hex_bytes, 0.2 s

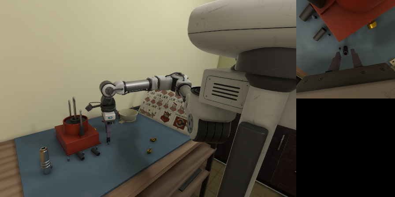R -169 397 650, 0 100 0, -40 0 92, 32. Base. Camera 1362, 2 30 95, 100 -7 0

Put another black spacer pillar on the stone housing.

80480281E800800800B57800800800
